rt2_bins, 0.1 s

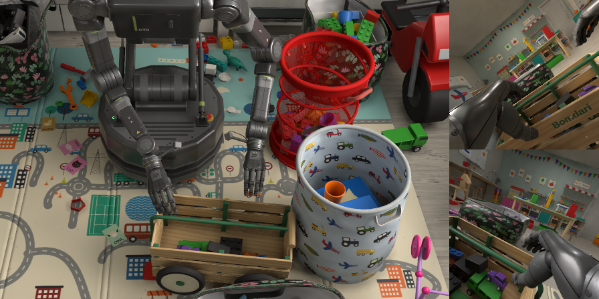R 562 52 322, 45 37 -81, 87 2 49, 60, tips 15 10 124, 21 84 126, 4 84 125, -12 85 122, -28 87 110. L 487 316 311, 61 -8 -79, -78 10 -61, 79, tips 15 0 125, 21 -94 126, 4 -94 125, -12 -95 122, -28 -96 107. Camera 1752 85 1969, -66 7 -75, 5 100 5

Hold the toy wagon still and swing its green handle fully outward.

0 128 128 128 128 128 128 97 128 128 128 128 128 128 128 128 128 128 128 128 128 128 128 128 128 128 128 128 128 44 128 128 128 128 128 128 128 128 128 128 128 128 128 128 128
